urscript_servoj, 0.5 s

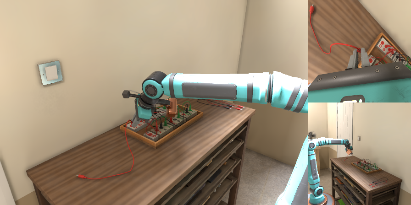R joints -33 -10 106 -7 53 146, 584 313 156, 48 19 -86, 84 -38 38, 10. Base. Camera -187 695 632, 77 -48 -41, -54 -84 -1
servoj([-0.5748, -0.1686, 1.8474, -0.1236, 0.9327, 2.5407])
rq_move(231)
set_base([0.000, 0.000, 0.0000])

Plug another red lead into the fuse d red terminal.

servoj([-0.3025, -0.2866, 1.9564, 0.1882, 0.8585, 2.7845])
rq_move(255)
set_base([0.000, 0.000, 0.0002])
